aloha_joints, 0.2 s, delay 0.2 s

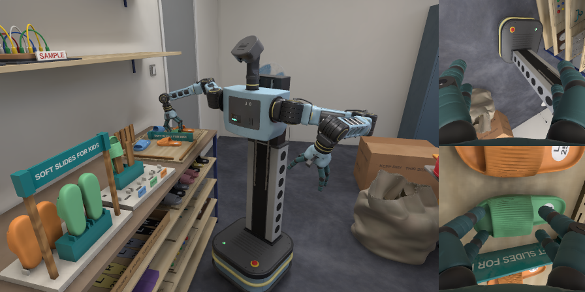R joints 79 132 -96 92 -79 90 15, 84 -626 54, -14 21 -97, -54 80 25, 67, tips 19 -41 131, 19 42 131, -19 42 131, -19 -42 131. L joints 102 118 -93 123 -68 105 -78, 241 413 138, -13 -37 -92, 6 -93 36, 112, tips 19 66 131, 19 -66 131, -19 -66 131, -19 66 131. Torso joints 655. Base. Camera 1074 782 594, -66 -66 -37, -70 71 -2
[1.786, 2.056, -1.622, 2.142, -1.180, 1.830, -1.357, 1.00, 0.019, 0.066, 0.131, 0.019, -0.066, 0.131, -0.019, -0.066, 0.131, -0.019, 0.066, 0.131, 1.383, 2.303, -1.681, 1.610, -1.382, 1.566, 0.260, 0.60, 0.019, -0.041, 0.131, 0.019, 0.042, 0.131, -0.019, 0.042, 0.131, -0.019, -0.042, 0.131, 0.655, 0.000, 0.000, 0.000]

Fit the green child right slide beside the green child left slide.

[1.786, 2.056, -1.622, 2.142, -1.180, 1.830, -1.357, 1.00, 0.019, 0.066, 0.131, 0.019, -0.066, 0.131, -0.019, -0.066, 0.131, -0.019, 0.066, 0.131, 1.383, 2.301, -1.683, 1.608, -1.382, 1.564, 0.258, 0.37, 0.019, -0.029, 0.131, 0.019, 0.030, 0.131, -0.019, 0.030, 0.131, -0.019, -0.029, 0.131, 0.654, 0.000, 0.000, 0.000]
